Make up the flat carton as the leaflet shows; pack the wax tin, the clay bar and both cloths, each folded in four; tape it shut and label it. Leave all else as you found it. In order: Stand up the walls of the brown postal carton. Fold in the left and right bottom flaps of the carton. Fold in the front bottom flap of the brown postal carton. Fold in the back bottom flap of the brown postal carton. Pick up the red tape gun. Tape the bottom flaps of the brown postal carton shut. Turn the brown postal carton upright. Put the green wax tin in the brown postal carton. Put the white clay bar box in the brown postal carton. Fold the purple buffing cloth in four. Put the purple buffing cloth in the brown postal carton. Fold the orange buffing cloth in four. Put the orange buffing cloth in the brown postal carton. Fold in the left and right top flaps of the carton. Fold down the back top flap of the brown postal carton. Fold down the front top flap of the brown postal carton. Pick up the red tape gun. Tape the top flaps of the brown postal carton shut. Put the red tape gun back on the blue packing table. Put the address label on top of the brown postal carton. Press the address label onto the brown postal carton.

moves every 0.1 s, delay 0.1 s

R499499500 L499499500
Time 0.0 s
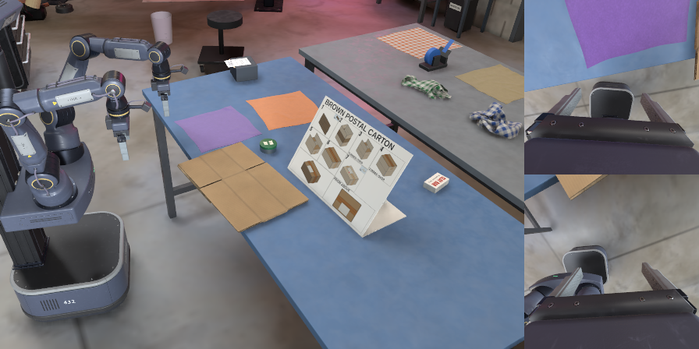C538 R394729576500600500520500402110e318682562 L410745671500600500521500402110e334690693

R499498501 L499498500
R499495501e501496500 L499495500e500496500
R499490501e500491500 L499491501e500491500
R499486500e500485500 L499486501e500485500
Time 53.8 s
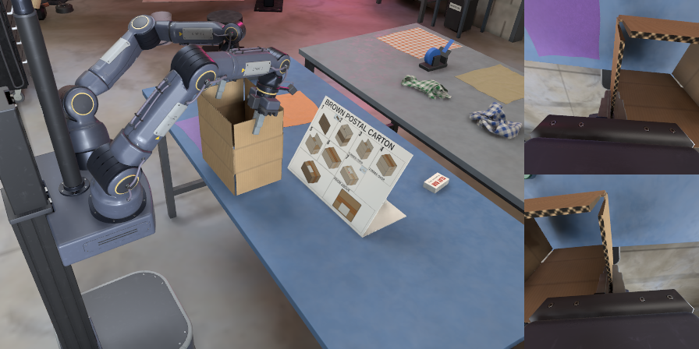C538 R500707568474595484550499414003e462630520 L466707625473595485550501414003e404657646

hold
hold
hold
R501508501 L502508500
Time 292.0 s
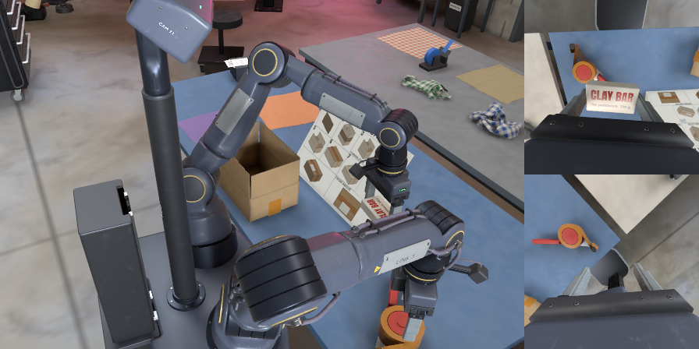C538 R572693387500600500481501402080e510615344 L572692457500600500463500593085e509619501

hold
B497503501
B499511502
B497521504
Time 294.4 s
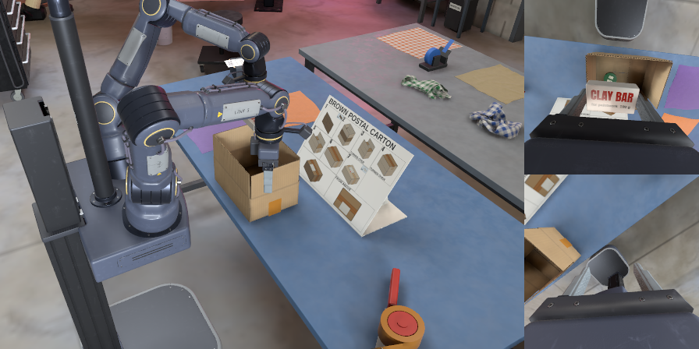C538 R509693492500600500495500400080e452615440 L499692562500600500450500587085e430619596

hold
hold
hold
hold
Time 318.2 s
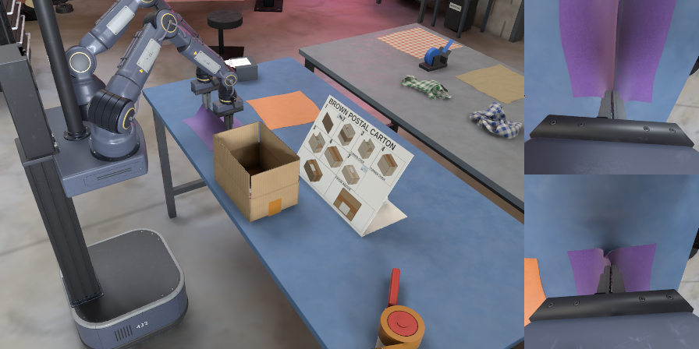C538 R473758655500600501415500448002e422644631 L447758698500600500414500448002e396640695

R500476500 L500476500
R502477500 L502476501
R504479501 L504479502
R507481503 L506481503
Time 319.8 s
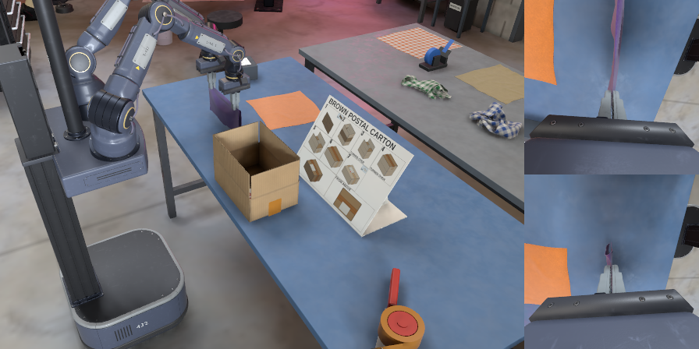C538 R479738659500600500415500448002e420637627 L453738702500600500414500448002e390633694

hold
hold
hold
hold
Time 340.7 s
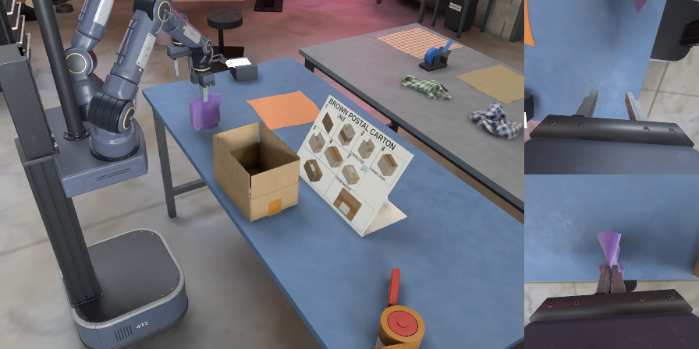C538 R449735670500600500554500416003e420626616 L422729717500600500414500448051e376617683

hold
hold
hold
hold
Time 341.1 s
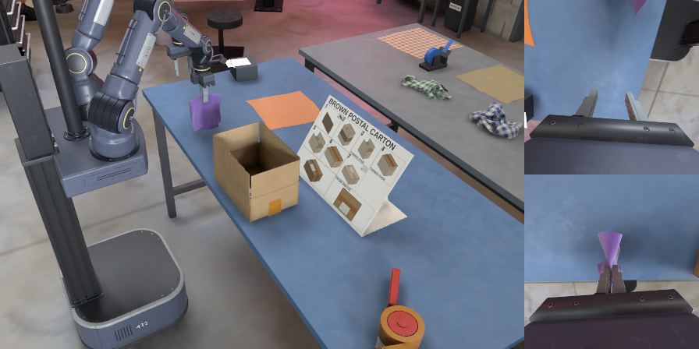C538 R449735670500600500554500416003e421626616 L422729717500600500414500448051e376617683

hold
hold
hold
hold
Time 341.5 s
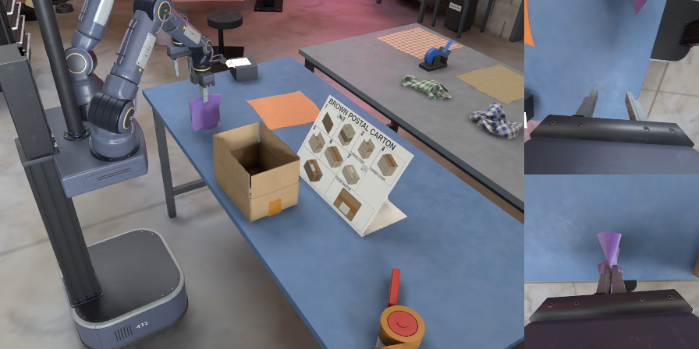C538 R449736670500600500554500416003e421626616 L422729717500600500414500448051e376617683

hold
hold
R502484495
R504469491
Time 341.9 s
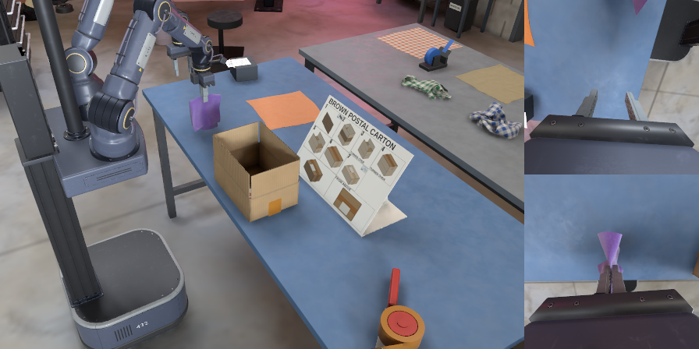C538 R449735670500600500554500416003e421626616 L422729717500600500414500448051e376617683

R505460488
R505462488
R505462488
R506463488
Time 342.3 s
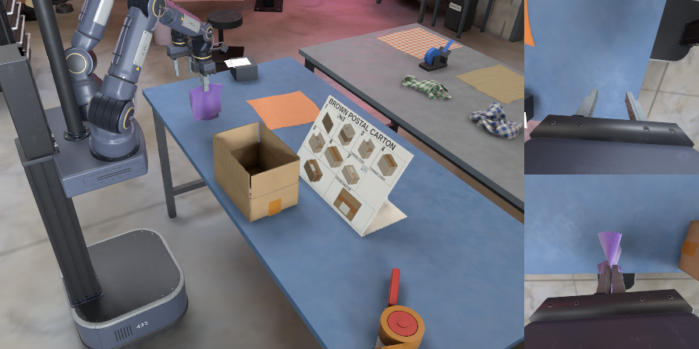C538 R451720666500600500554500416003e419620608 L422729717500600500414500448051e376617683

R507464486500500501500
R508467484
R510470480500500501500
R512473477500500501500
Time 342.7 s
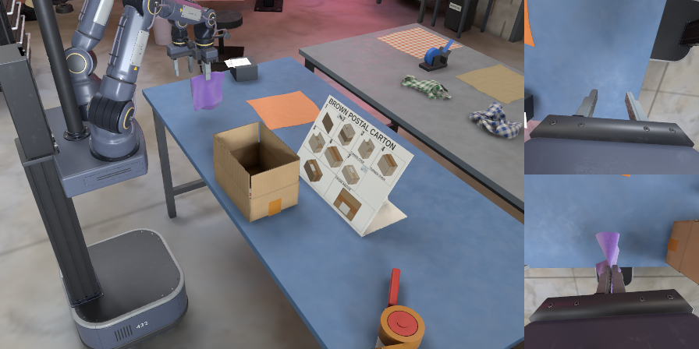C538 R454706660499600501554501416003e418614599 L422729717500600500414500448051e376617683

R513476474501501502500
R514477472
R515479471501500502500
R516479470501500502500
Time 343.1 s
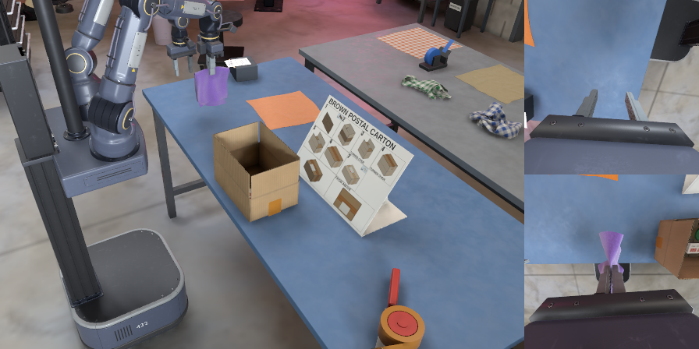C538 R460696650497600502553503415003e419611589 L422729717500600500414500448051e376617683

R516479470501501502500
R515480470500501502500
R516482470500500502500
R515486470501500502500
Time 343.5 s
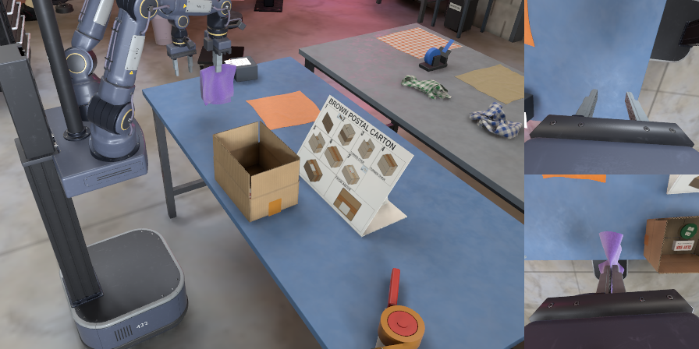C538 R467687637494600503552506415003e420609579 L422729717500600500414500448051e376617683

R516489470
R516492470501501502500
R516496470
R517499469501500502500
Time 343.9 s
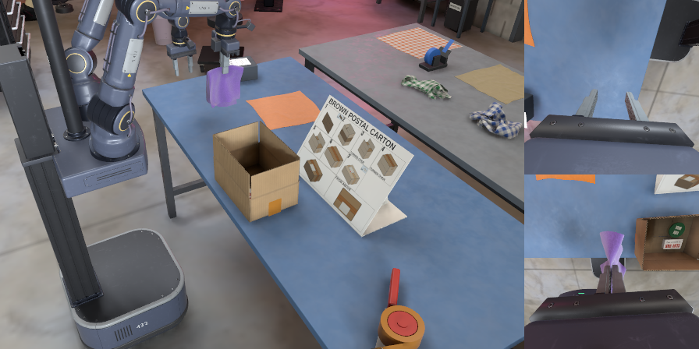C538 R474683625491600505552509415003e421608572 L422729717500600500414500448051e376617683

R517500468
R516500469500501501500
R516500469500501502500
R516500469
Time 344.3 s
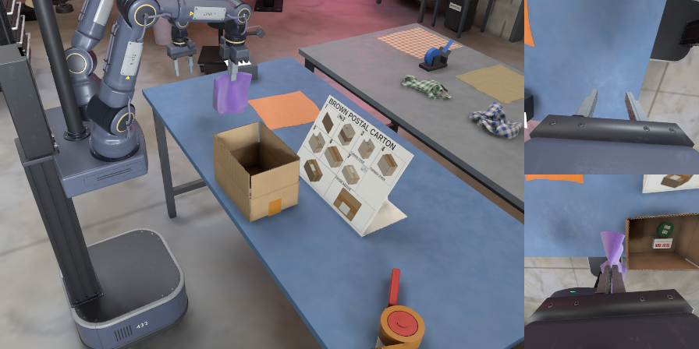C538 R481684612489599506551510415003e423608567 L422729717500600500414500448051e376617683

R517501469501500502500
R515502471
R514505474501501501500
R512507478501501501500
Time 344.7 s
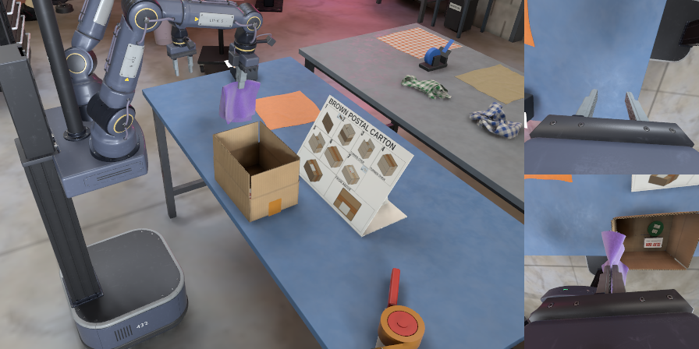C538 R488685600487599507551513415003e425610564 L422729717500600500414500448051e376617683

R508511483
R505515489501500501500
R502520493
R501522496501500500500
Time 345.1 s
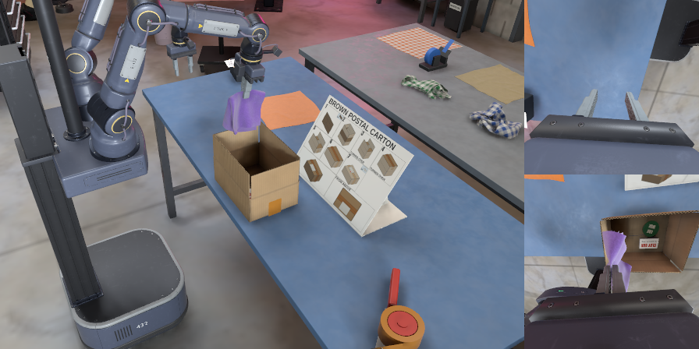C538 R491690594485598508550515415003e428611563 L422729717500600500414500448051e376617683

R499524498501500500500
R499524500501500501500
R498524501502500501500
R499523501
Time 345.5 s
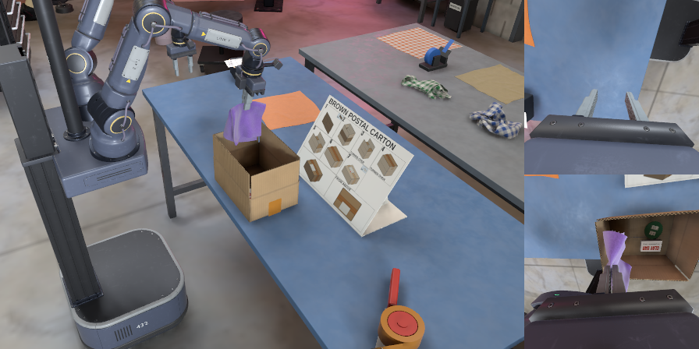C538 R492700593484598510550517415003e431613564 L422729717500600500414500448051e376617683

R498523501502500501500
R497521502503500501500
R497521503503500501500
R497520503503500501500
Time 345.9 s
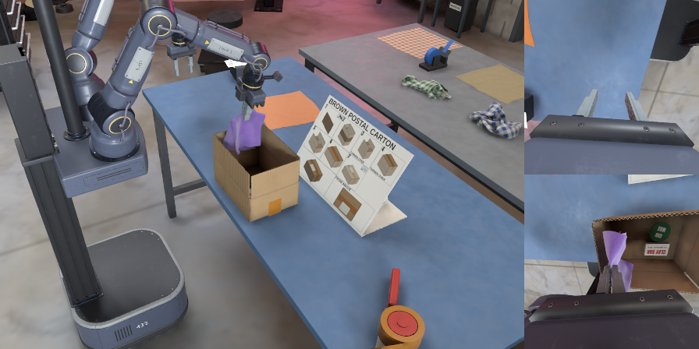C538 R491710594482598513549520415003e435615565 L422729717500600500414500448051e376617683

R497521503503500502500
R497519504503500502500
R497519504503500502500
R496519504503500501500
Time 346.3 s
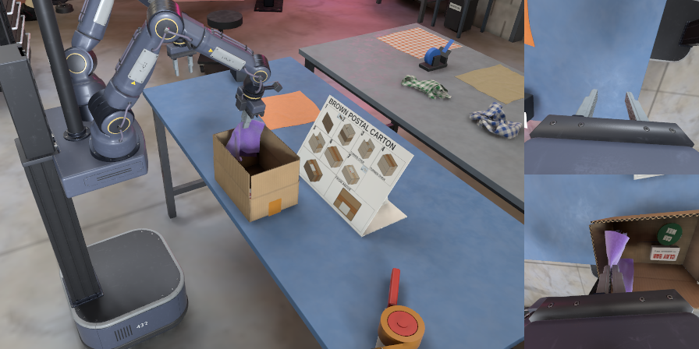C538 R490719596480596517549525416003e439617567 L422729717500600500414500448051e376617683

R496518503503500501500
R496517504502500501500e509507507
R497516504502500501500
R497516504
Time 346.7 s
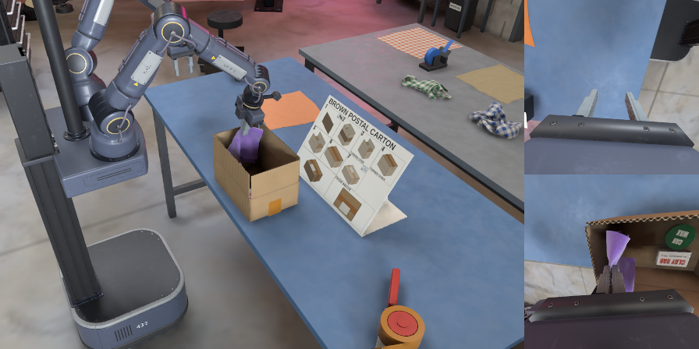C538 R489726597478595520549529417003e443620568 L422729717500600501414500448051e376617683

R497515503502500501500
R497514503
R497509502
hold
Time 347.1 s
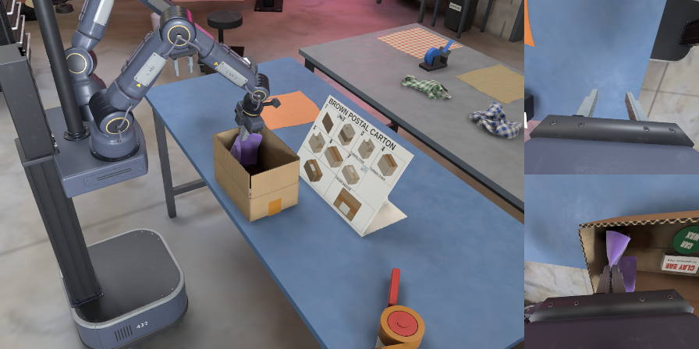C538 R488733599477595522548531418003e447623569 L422729717500600500414500448051e376617683

hold
hold
hold
hold
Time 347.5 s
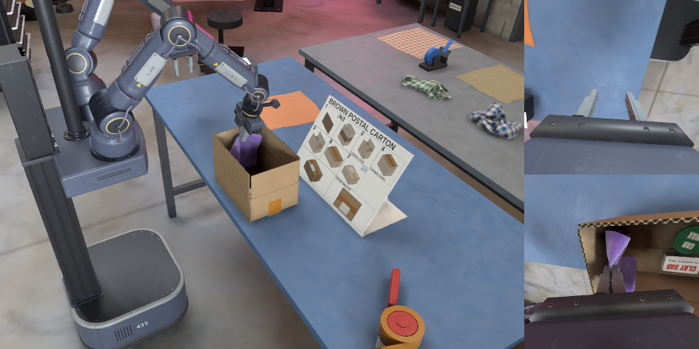C538 R488733599477595522548531418003e447623570 L422729717500600500414500448051e376617683

R499499501
hold
hold
hold
hold
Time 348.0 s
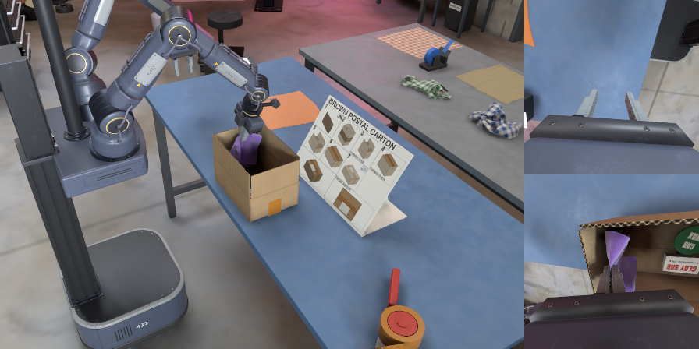C538 R488733599477595522548531418003e447623570 L422729717500600500414500448051e376617683

hold
hold
hold
R499506500
R499513499
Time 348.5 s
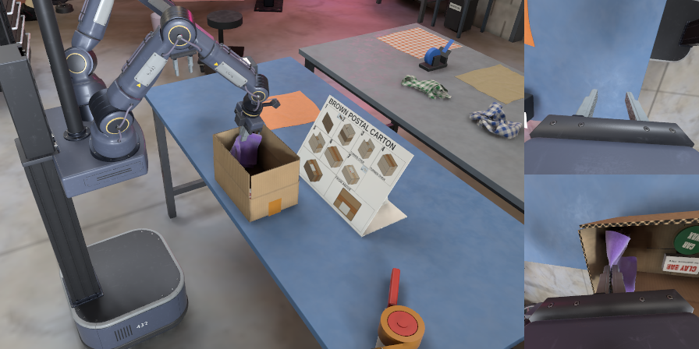C538 R488733599477595522548531418003e447623570 L422729717500600500414500448051e376617683

R501514496
R503511493
R504509491
R504509490
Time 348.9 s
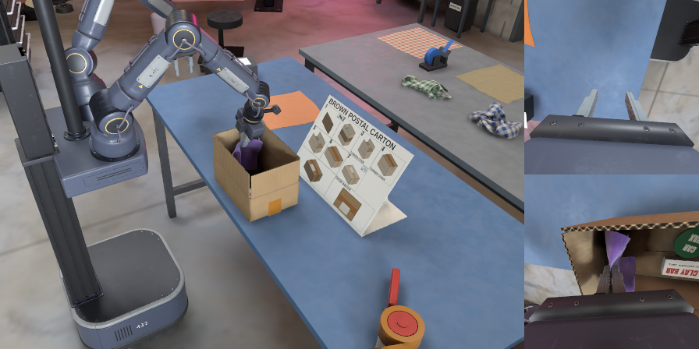C538 R489739598477595522548531418003e450626570 L422729717500600500414500448051e376617683

R505508490
R505507490
R505505490
R505505490
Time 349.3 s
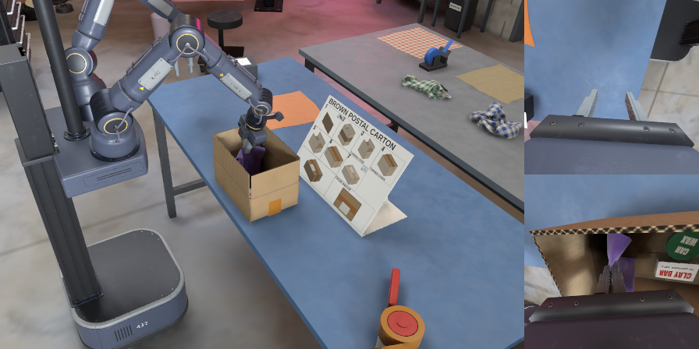C538 R492742593477595522548531418003e453629569 L422729717500600500414500448051e376617683

R505506490
R505508490
R504508491
R504509491
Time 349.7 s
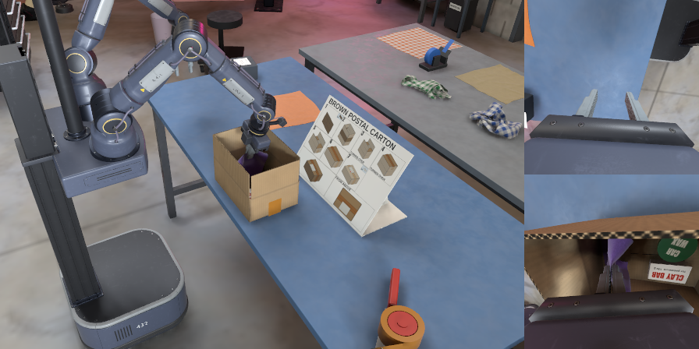C538 R494746589477595522548531418003e455631567 L422729717500600500414500448051e376617683

R504508492
R504508492
R502505495
hold
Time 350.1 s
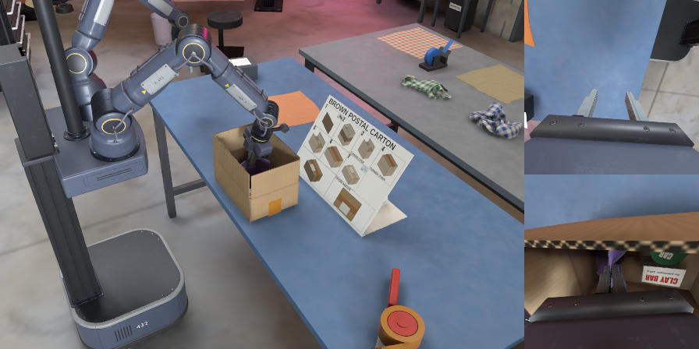C538 R496749586477595522548531418003e457634566 L422729717500600500414500448051e376617683

hold
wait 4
R501503496
R503508493
R504511491
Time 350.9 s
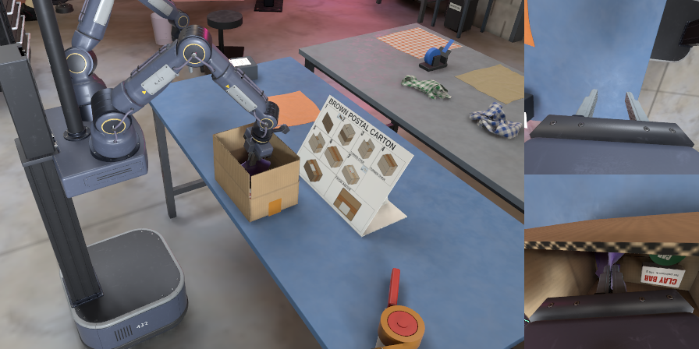C538 R496750585477595522548531418003e458635566 L422729717500600500414500448051e376617683

R505510491
R504509491
R504510491
R504512491
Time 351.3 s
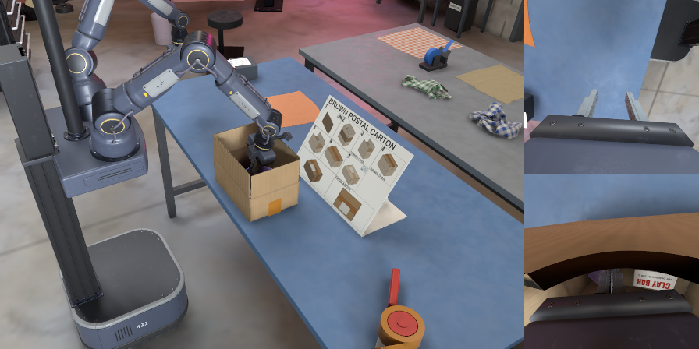C538 R498754582477595522548531418003e461639565 L423729717500600501414500448051e376617683

R504513491
R504514491
R504513492
R502507495
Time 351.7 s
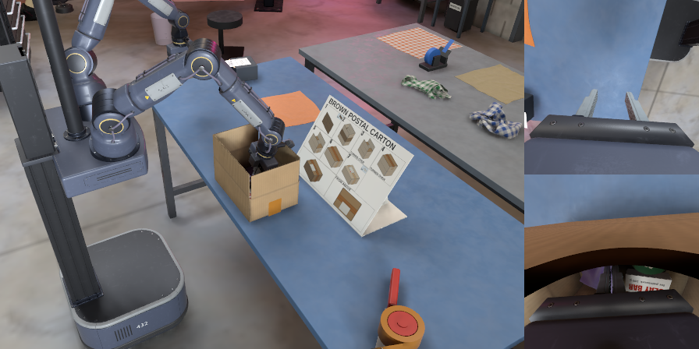C538 R500760578477595522548531418003e464644563 L422729717500600500414500448051e376617683

R500502498
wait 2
R499499500500500500510
R500499499500500500517
hold
